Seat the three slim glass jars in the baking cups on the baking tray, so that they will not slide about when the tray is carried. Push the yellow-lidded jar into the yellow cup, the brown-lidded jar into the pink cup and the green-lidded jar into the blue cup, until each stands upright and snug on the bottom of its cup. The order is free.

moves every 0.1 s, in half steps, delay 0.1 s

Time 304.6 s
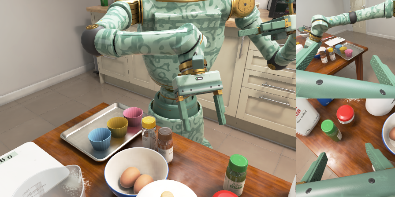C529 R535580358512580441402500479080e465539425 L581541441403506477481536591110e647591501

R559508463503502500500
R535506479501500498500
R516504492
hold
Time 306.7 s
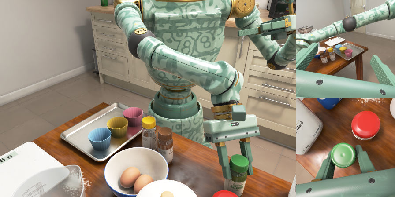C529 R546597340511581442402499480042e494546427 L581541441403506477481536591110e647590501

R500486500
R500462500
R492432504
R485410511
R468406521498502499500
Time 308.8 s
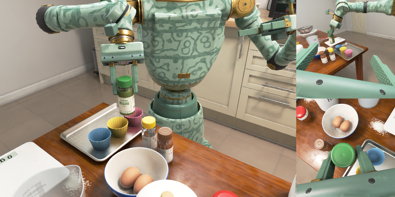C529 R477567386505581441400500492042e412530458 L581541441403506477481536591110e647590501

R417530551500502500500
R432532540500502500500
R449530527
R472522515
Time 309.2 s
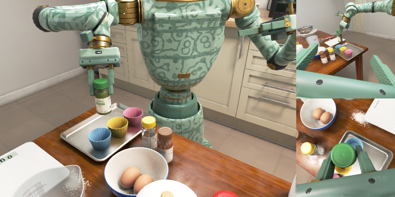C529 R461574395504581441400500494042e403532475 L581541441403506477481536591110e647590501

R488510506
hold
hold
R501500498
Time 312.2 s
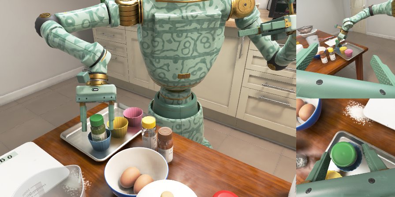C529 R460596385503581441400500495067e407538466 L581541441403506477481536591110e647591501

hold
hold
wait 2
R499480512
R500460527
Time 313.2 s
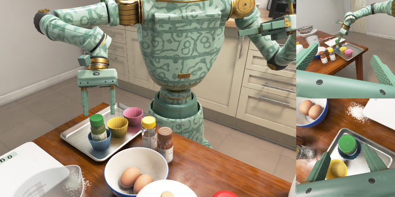C529 R463583392505582443400500492081e406534469 L581541441403506477481536591110e647591501

R589466510512492501500
R598484501512492501500
R594496496509492501500
R586502493507494500500e555492431
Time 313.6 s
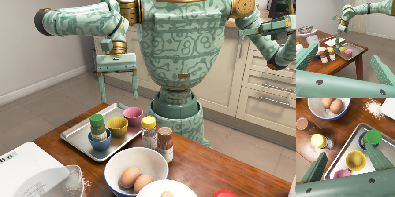C529 R482577394507586450401499486081e415533453 L581541441403506477481536591110e647591501

R569506493
R550506496501498498500
R526504499
R508500499
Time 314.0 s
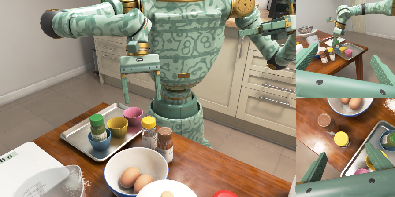C529 R495578393508587452401500484081e423532445 L581541441403506477481536591110e647590501

R500500500500500500500
hold
R500502500
R503520490
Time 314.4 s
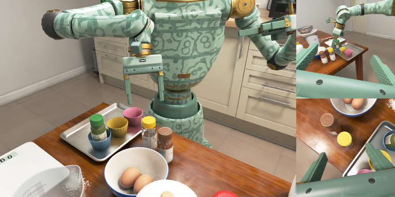C529 R495579392508587452401500484081e423532444 L581541441403506477481536591110e647590501

R505544476
R506560467
R507564466
R505556472
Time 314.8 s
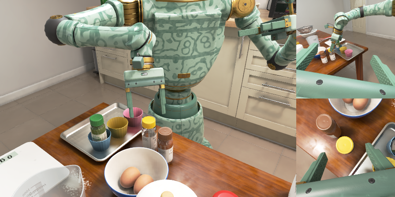C529 R496590386508588452401500484081e427538442 L581541441403506477481536591110e647590501

R505542479
R502524487
R502512494500500500460
R500506497500500500460
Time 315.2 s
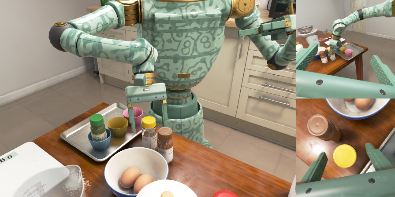C529 R497597382508588452401500484079e429542441 L581541441403506477481536591110e647590501

R500502500500500500460
R500500500500500500460
R500500500500500500490
R500500500500500500490
R500500500500500500490
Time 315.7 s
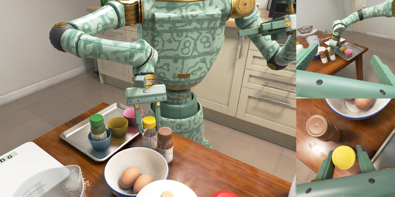C529 R497597382508588453401500484042e429542441 L581541441403506477481536591110e647590501

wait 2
R499478502
R498454503498502499500
R491432513498510499500
R481424526499518502500
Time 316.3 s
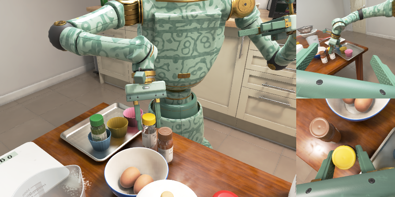C529 R497591383508587452401500485042e427538441 L581541441403506477481536591110e647590501

R470432545500526503500
R456448562500530500500
R446466575500532500500
R441478578500532500500
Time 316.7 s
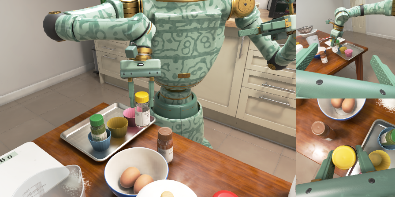C529 R489578393498587451400500504042e421532446 L581541441403506477481536591110e647590501

R442488574502530501500
R446494567502524501500
R455498552500516503500
R464500536500510503500
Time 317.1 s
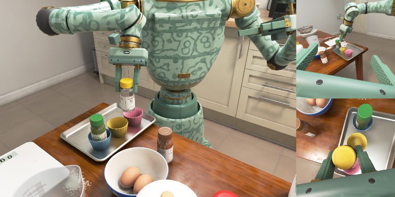C529 R478576408489587453403500523042e414530455 L581541441403506477481536591110e647590501

R480500518500506500500
R493498507
R499498502
hold
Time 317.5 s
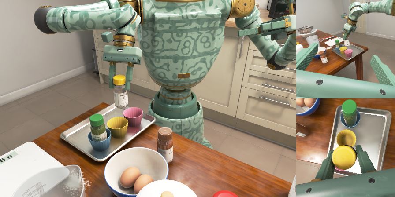C529 R474577411487587453404500527042e412530458 L581541441403506477481536591110e647590501

R498500496
R494504478e501496498
R488512459
R487524449
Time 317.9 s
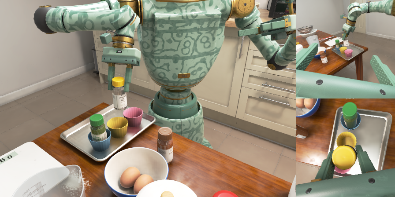C529 R473578407487587453404500527042e412530458 L581541441403506477481536591110e647591501

R488536452
R492542470
R497546488
R500544497
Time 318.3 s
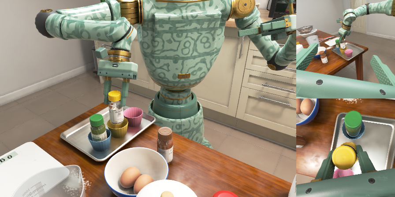C529 R471587399487587453404500527042e413534456 L581541441403506477481536591110e647591501

R499538502
R500530503
R500524503
R499520502
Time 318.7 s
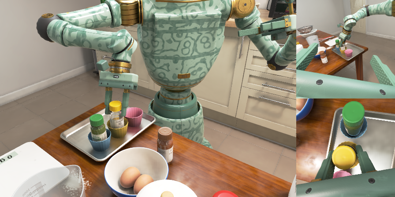C529 R471595399487587453404500526042e413538456 L581541441403506477481536591110e647591501

R500516500
R500510500
hold
R499512502
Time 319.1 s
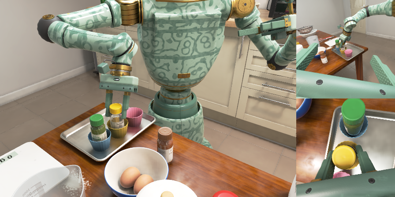C529 R471595399487587453404500526042e413538456 L581541441403506477481536591110e647591501

hold
R499510502503500500524
R500506500
R500498500
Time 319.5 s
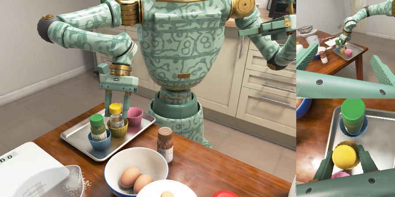C529 R471597399487588454404500526066e413538456 L581541441403506477481536591110e647591501

hold
hold
hold
hold
hold
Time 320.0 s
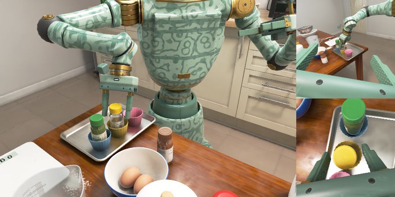C529 R471596399487588454404500526066e413538456 L581541441403506477481536591110e647591501

hold
hold
R502476511 L482510484504496498470
R502450524 L462520468507492493500
R494426533497500500500 L445530450513486489500
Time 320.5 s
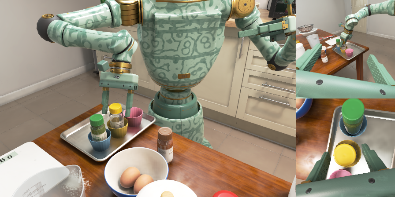C529 R471590402487588453404500527066e413536457 L577543437404509475479534592080e646590498

R480414535496500502500 L434538440518482486500
R454416533493500503500 L429542434522478484500e479492440
R430424529493502503500 L429542431523474482500e470492432
R412438523493502503500 L431542435523474482500e468488428
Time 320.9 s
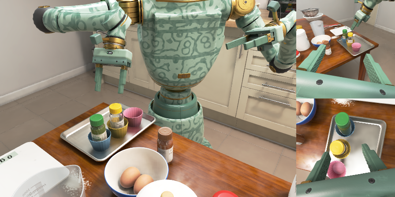C529 R462573408486585449404500527066e406530469 L563552423410524463469523592080e642589486

R404450517493502503500 L434540438523474482500e464486427
R402462513493502503500 L437540440523474482500e455482426
R406472511493500503500 L439538441524474480500e451478425
R421480507 L439538441524474480500
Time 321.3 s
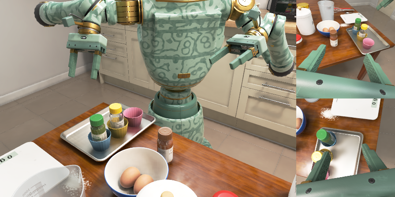C529 R442565412484582446404500528066e399530491 L549560410422542454455512588080e633585470

R442488505 L439538441523476482500
R468494504 L437540440523476482500e451452428
L436540439523474482500e456432424
L434542438521474481500e452422426
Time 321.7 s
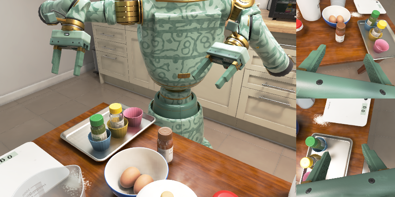C529 R434563412484582445404500528066e399531499 L533570395439562451439503579080e622575455

L432542436521476481500e439420431
L434540438519478484500e432420441
L436536442517482487500e428426453
L448528453509488491500e439446468
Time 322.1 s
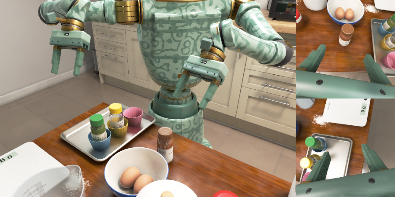C529 R434563412484582445404500528066e399531498 L520578384452574452430500571080e608559442

L461520465e456466483
L480510480
L494500495500500500500
hold
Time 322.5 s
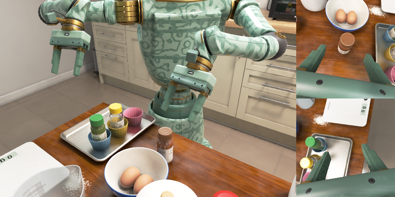C529 R434563412484582445404500528066e399531498 L515581379454575452428500570080e602555440

L500498500
L498502499
L488518489e490496497
L478538479e474498498
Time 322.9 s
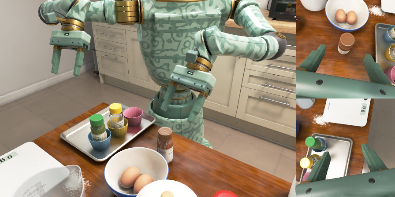C529 R434563412484582445404500528066e399531498 L513584377454575453428500570080e601554440

L468550472
L467554471
L472548475e455510504
L478536479e466498503
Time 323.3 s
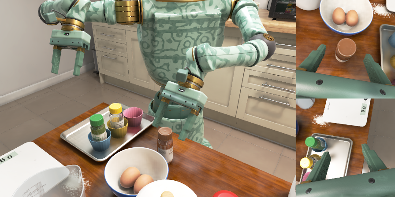C529 R434563412484582445404500528066e399531498 L507594372454575453428500570080e591556441

L488520486e477496501
L495510494500500500460
L497504498500500500460
L498502499499500502460
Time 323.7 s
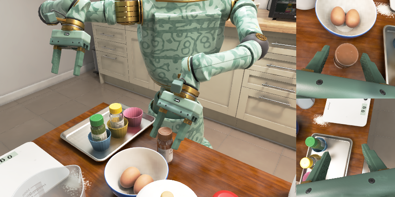C529 R434563412484582445404500528066e399531498 L505597370454575453428500569042e587556441

L499502502499500502460
L500502500500500500490
L500502500500500500490
L500502500500500500490
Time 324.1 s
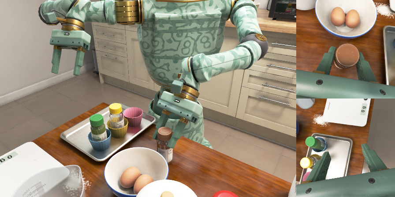C529 R434563412484582445404500528066e399531498 L505597370454575453428500570042e587556441

hold
hold
L499478504
L498456513
L493434530500504500500
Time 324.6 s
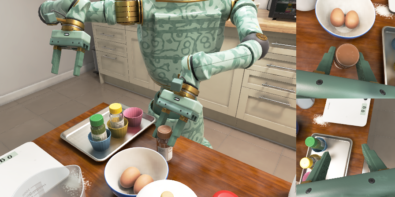C529 R434563412484582445404500528066e399531498 L505593371454575453428500569042e588554440

L489428549500510500500
L485432568500514500500
L482444583500516500500
L479456594500518500500
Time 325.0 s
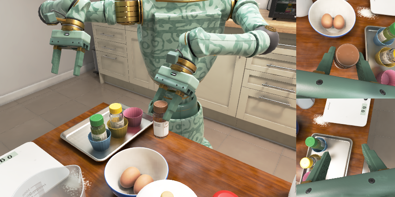C529 R434563412484582445404500528066e399531498 L502579384450575456435500576042e595548438

L476466598500520500500
L475476600503518500500
L474484602503518500500
L471494598500516500500
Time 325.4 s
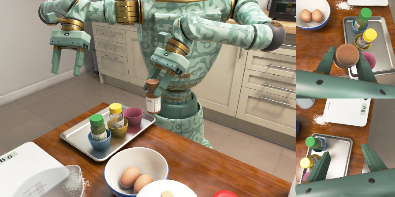C529 R434563412484582445404500528066e399531498 L497573405445575464445500584042e597546438

L471504588500514500500
L474512567500510500500
L479514546500506500500
L487510525
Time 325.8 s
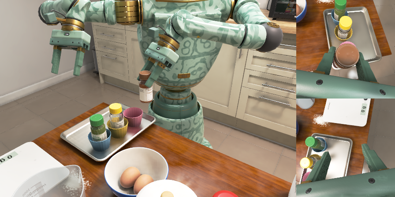C529 R434563412484582445404500528066e399531498 L491576420442575468451501587042e594547438

L496504509
hold
hold
L481504492
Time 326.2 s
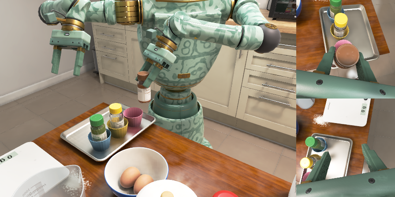C529 R434563412484582445404500528066e399531498 L491576421442575468452500588042e594547438

L461512482
L451526479
L457536481e461508506
L474544488e478510506
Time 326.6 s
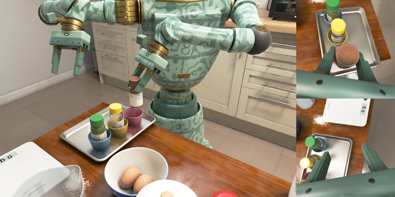C529 R434563412484582445404500528066e399531498 L482582417442575468452500588042e585549439

L491546496
L500544500
L502538501
L502530501
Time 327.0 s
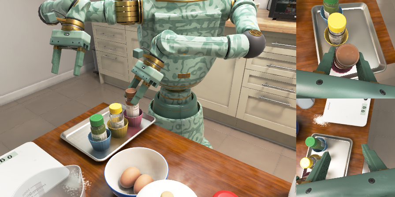C529 R434563412484582445404500528066e399531498 L480591416442575468452500587042e584554441

L502524501
L502520501
L500516500
L502514501
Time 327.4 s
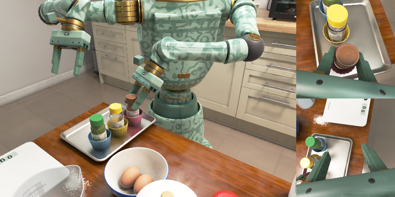C529 R434563413484582445404500528066e399531498 L480595416442574468452500588042e584556442

hold
hold
hold
L500506500501500498524
L500500500
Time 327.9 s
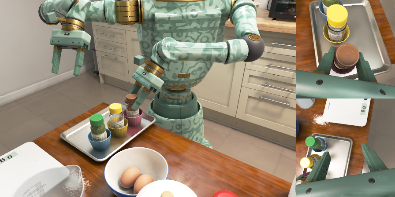C529 R434563413484582445404500528066e399531498 L480595416441574467452500588042e585556442

hold
L500494503
hold
hold
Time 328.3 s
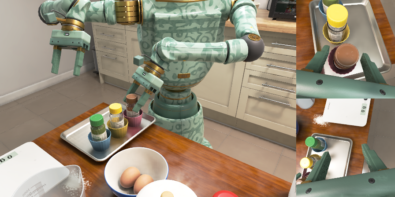C529 R434563412484582445404500528066e399531498 L480595416442575468452500588066e584556442

hold
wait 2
L514480508
L528460515
L541438522
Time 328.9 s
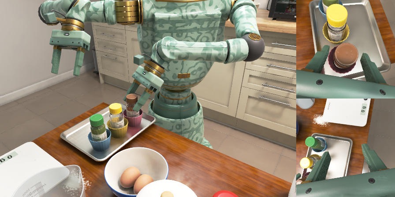C529 R434563412484582445404500528066e399531498 L483591418442575468452500588066e587554440

L547426527
L546418526
L541420522
L532432518
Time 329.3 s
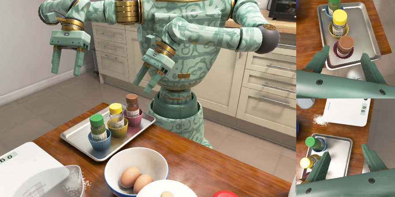C529 R434563412484582445404500528066e399531499 L493574423442574468452500588066e596544437

L521448512
L510472507
hold
L502498501
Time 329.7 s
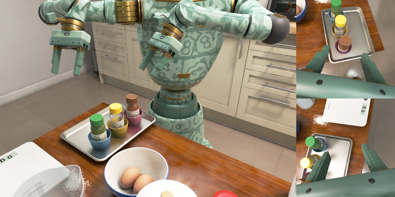C529 R434563412484582445404500528066e399531499 L496568424442575468452500588066e598540437

hold
hold
hold
hold
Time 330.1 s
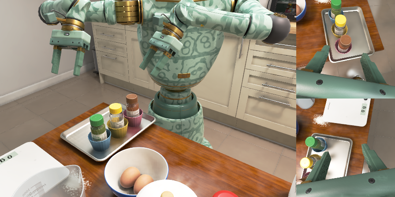C529 R434563412484582445404500528066e399531498 L496567424442575468452500588066e599540437

hold
hold
hold
hold
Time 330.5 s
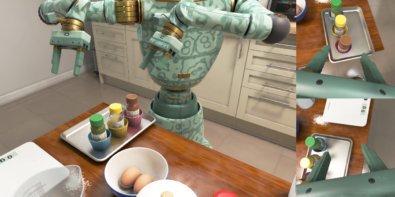C529 R434563412484582445404500528066e399531498 L496567424442575468452500588066e599540437

done
